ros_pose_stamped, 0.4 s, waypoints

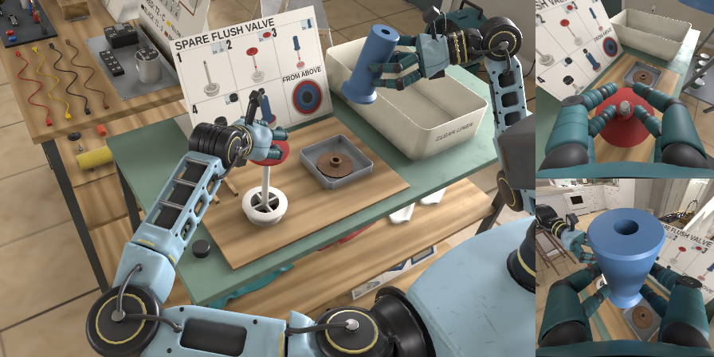R 549 -98 1158, 48 80 -37, 85 -52 0, 47, tips 19 -31 130, 19 33 131, -19 28 130, -19 -26 130. L 565 122 1038, 52 -66 -53, -79 -62 0, 18, tips 19 18 131, 19 -17 131, -19 -19 132, -19 20 132. Base. Camera -114 444 1676, 63 -30 -71, -41 -91 3
right_pose: {position: {x: 0.5490, y: -0.0983, z: 1.1581}, orientation: {x: -0.720, y: -0.405, z: -0.490, w: 0.277}}
right_gripper: {position: 0.0471}
right_thumb: {thumb_x: 0.0189, thumb_y: -0.0306, thumb_z: 0.1298}
right_index: {index_x: 0.0186, index_y: 0.0327, index_z: 0.1309}
right_middle: {middle_x: -0.0186, middle_y: 0.0277, middle_z: 0.1304}
right_ring: {ring_x: -0.0186, ring_y: -0.0265, ring_z: 0.1302}
left_pose: {position: {x: 0.5648, y: 0.1221, z: 1.0377}, orientation: {x: 0.788, y: -0.383, z: 0.435, w: 0.210}}
left_gripper: {position: 0.0185}
left_thumb: {thumb_x: 0.0187, thumb_y: 0.0176, thumb_z: 0.1310}
left_index: {index_x: 0.0186, index_y: -0.0170, index_z: 0.1307}
left_middle: {middle_x: -0.0186, middle_y: -0.0188, middle_z: 0.1315}
left_ring: {ring_x: -0.0186, ring_y: 0.0196, ring_z: 0.1317}
base: {forward: 0.0000, left: 0.0000, turn_left: 0.000}

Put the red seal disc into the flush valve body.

right_pose: {position: {x: 0.5488, y: -0.0983, z: 1.1584}, orientation: {x: -0.722, y: -0.403, z: -0.492, w: 0.274}}
right_gripper: {position: 0.0331}
right_thumb: {thumb_x: 0.0190, thumb_y: -0.0037, thumb_z: 0.1201}
right_index: {index_x: 0.0166, index_y: -0.0103, index_z: 0.1109}
right_middle: {middle_x: -0.0206, middle_y: -0.0073, middle_z: 0.1154}
right_ring: {ring_x: -0.0206, ring_y: 0.0075, ring_z: 0.1152}
left_pose: {position: {x: 0.5644, y: 0.1229, z: 0.9604}, orientation: {x: 0.786, y: -0.389, z: 0.430, w: 0.214}}
left_gripper: {position: 0.0188}
left_thumb: {thumb_x: 0.0187, thumb_y: 0.0176, thumb_z: 0.1305}
left_index: {index_x: 0.0186, index_y: -0.0174, index_z: 0.1308}
left_middle: {middle_x: -0.0186, middle_y: -0.0037, middle_z: 0.1255}
left_ring: {ring_x: -0.0186, ring_y: 0.0025, ring_z: 0.1258}
base: {forward: 0.0000, left: -0.0001, turn_left: 0.000}
